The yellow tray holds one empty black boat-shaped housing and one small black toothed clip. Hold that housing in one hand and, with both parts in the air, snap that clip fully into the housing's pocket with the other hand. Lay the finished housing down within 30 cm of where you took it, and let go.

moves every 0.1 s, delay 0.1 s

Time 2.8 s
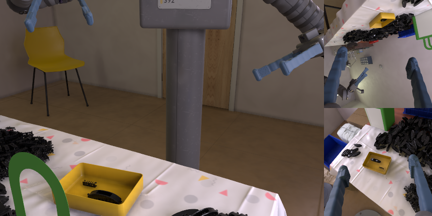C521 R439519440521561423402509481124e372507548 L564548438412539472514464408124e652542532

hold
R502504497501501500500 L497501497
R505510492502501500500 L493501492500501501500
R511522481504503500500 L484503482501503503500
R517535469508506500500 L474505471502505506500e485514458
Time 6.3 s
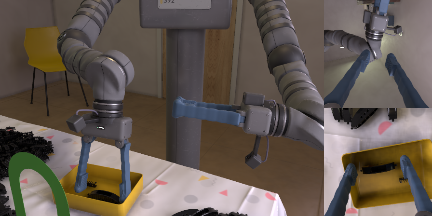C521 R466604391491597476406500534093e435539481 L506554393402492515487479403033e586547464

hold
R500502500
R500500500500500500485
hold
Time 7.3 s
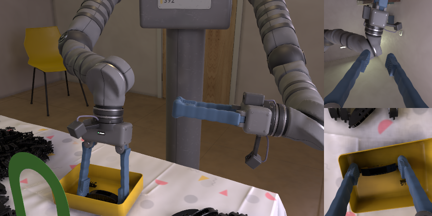C521 R466607391491597476406500534083e435540481 L506554393402492515487479403033e586547464

R500500500500500500504
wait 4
R499491501
R499480501500500499500
R500460502499499496500
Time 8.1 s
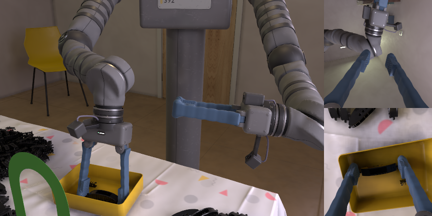C521 R466606391491597476406500534083e435540481 L506554393402492515487479403033e586547464

R503445502497498492500e480494504
R510435503494496484500
R516434504490493476500
R522437505488491469500
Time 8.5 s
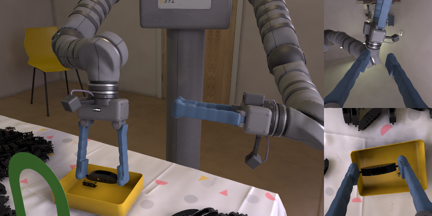C521 R467591391499596472406508532083e429538483 L506554393402492515487479403033e586547464

R526441506486490465500
R530444506485489463500
R532448506484489462500
R534451505483489462500
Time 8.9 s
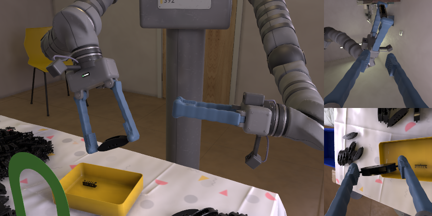C521 R475573393534586461412543519083e419540491 L506554393402492515487479403033e586547464

R534455504483489462500e506530528
R533462502484490464500e517531524
R530470500486491467500
R524481497489494475500
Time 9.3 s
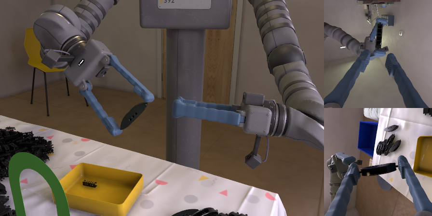C521 R486558394568557455435576499083e418548499 L506554393402492515487479403033e586547464

R518490496493496483500
R511496497496498490500
R506499498
R502500499499500498500
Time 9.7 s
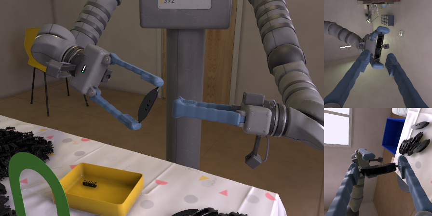C521 R493553394582536455455588487083e425554502 L506554393402492515487479403033e586547464

hold
hold
hold
L494499501
L488499502499500500500
